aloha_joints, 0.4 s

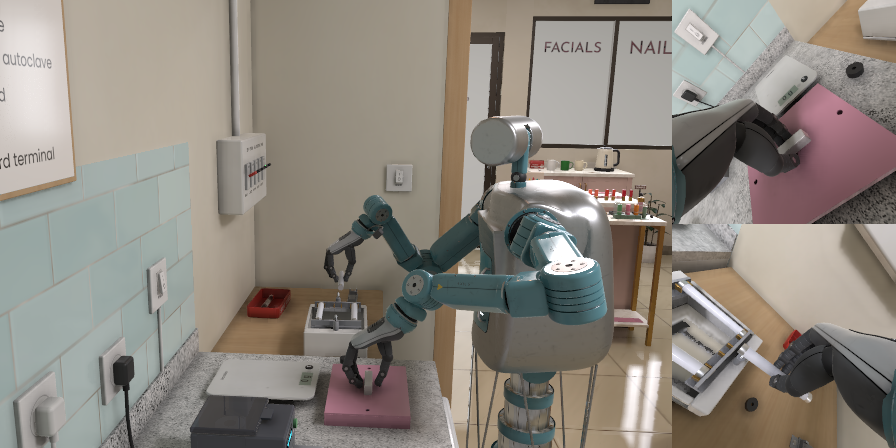R joints 45 13 -24 116 14 -111 27, 515 -150 1007, -1 0 -100, 100 4 -1, 10, tips 15 33 124, 21 57 126, 4 59 125. L joints 116 94 -124 130 51 -54 51, 408 386 954, 0 1 -100, -100 -2 0, 23, tips 15 -28 124, 21 -66 125, 4 -66 125. Torso joints 319. Base. Camera 369 1535 1508, 9 -98 -20, -100 -10 1
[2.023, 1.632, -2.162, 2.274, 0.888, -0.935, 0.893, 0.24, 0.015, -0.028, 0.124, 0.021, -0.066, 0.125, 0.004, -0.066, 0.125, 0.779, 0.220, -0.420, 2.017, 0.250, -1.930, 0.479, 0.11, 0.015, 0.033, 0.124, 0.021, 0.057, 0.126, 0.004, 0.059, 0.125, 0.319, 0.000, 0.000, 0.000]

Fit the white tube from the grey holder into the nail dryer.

[2.024, 1.635, -2.161, 2.275, 0.890, -0.935, 0.890, 0.24, 0.015, -0.028, 0.124, 0.021, -0.066, 0.125, 0.004, -0.066, 0.126, 0.964, 0.168, -0.776, 1.889, 0.306, -1.883, 0.818, 0.00, 0.017, 0.049, 0.119, 0.020, 0.045, 0.121, 0.004, 0.053, 0.123, 0.319, 0.000, 0.000, 0.000]
